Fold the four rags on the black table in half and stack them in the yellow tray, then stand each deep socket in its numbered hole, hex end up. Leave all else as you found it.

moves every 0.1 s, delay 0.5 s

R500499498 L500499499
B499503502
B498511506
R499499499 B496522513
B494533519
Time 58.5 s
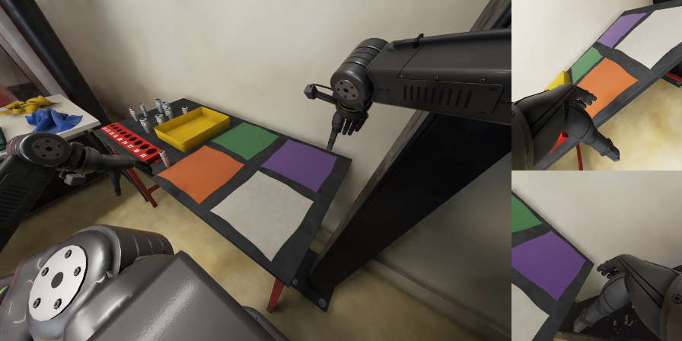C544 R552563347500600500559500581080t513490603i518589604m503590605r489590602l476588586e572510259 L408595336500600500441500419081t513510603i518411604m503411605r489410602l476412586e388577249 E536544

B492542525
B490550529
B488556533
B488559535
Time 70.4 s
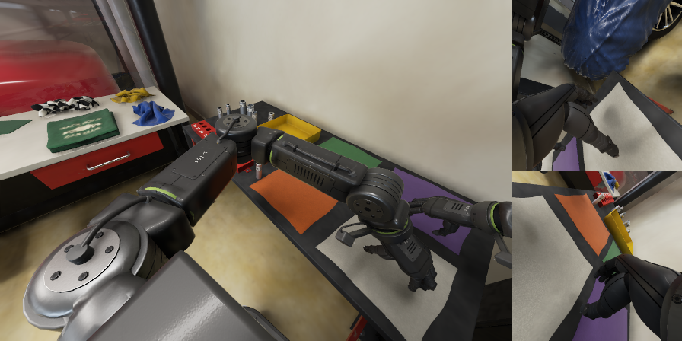C544 R609603307520597516437500578049t513508604i518571605m503571605r490571602l477573592e620544211 L570599280520597516437501578080t513507604i518415605m503413605r490413602l476414587e487555335 E536544

R499521500501502501500 L498526500499502499500t500497500i500505500m500505500r500505500l501507503
R499521500501502501500 L498526500499502499500t500496500i500505500m500505500r500505500l500504502
R499519500501502501500 L498524500499502499500t500496500i500505500m500505500r500504500l500504502
R499517500501502500500 L498521499499502499500t500496500i500505500m500505500r500504500l500505501
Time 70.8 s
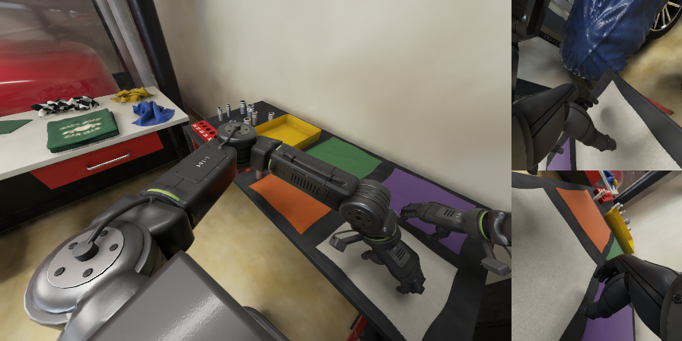C544 R609610307519597517439498579049t513508604i518571605m503571605r490571602l477573592e620545212 L570607280522597514439502579068t513500605i518420606m503418605r490419602l476417588e486560335 E536544

R499513499501502500500 L498516499t500496500m500505500
R499509499 L498512499499501499500t500495500i500503500m500501500
R499505499 L499507499t501484499i500509500m500504500
Lt500499500i500501500m500501500
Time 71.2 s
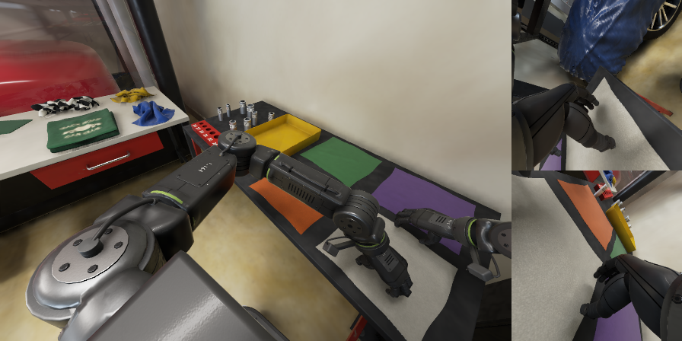C544 R609617308518597518441496581049t513508604i518571605m503571605r490571602l477573592e620549213 L569616280523597512441504581060t513497605i518425605m503424605r490426602l477423591e486566334 E536544

R499501500 L499501500i500498500
hold
hold
hold
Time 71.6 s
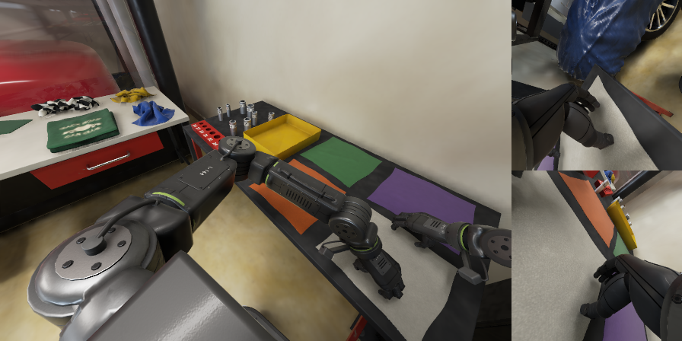C544 R609621308518596519443495582049t513508604i518571605m503571605r490571602l477573592e620551213 L569621280524597511442505582050t513492605i518430605m503428605r490429602l477428592e485570334 E536544

hold
hold
R498499500
hold
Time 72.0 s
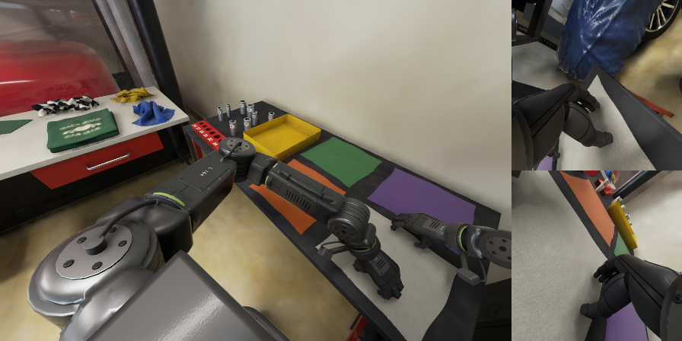C544 R610622308518596519443495582049t513508604i518571605m503571605r490571602l477573592e620551213 L569622280524597511443505582049t513491605i518430605m504430605r490429602l477428592e485571334 E536544

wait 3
R499500500 L499501500
R499501500 L499502500
R499502500 L500503500
R499503500 L500503500
R499503501 L500503500
R500503501 L500503500
R500503501 L500503500
R500503500 L500503500
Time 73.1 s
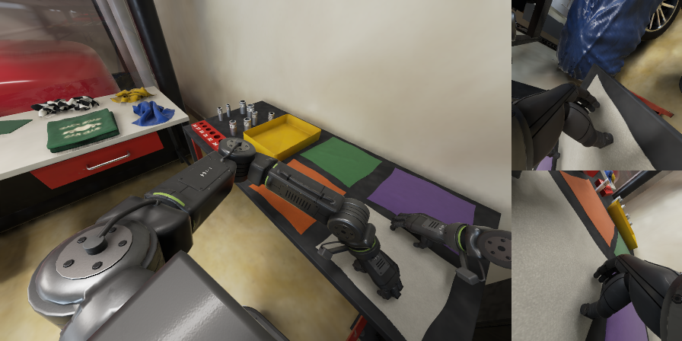C544 R609622308518596519443495582049t513508604i518571605m503571605r490571602l477573592e620552214 L569622280524597511443505582049t513491605i518430605m504430605r490429602l477428592e485571334 E536544

Lt500501500
Rt499500500
hold
L500502500
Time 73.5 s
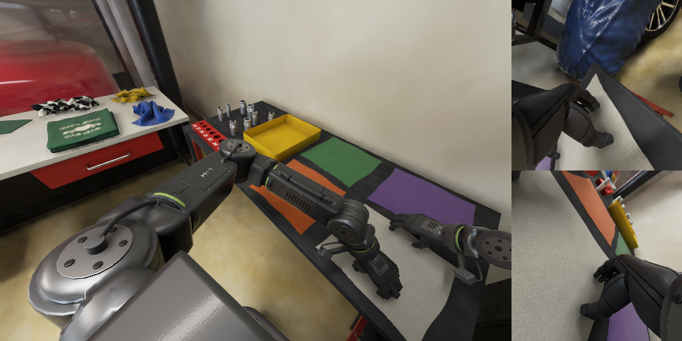C544 R609623308518596519443495582049t513508604i518571605m503571605r490571602l477573592e620552214 L570623280524597511443505582049t513491605i518430605m504430605r490429602l477428592e485571333 E536544

hold
R500502500
hold
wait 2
L500502500500500500500
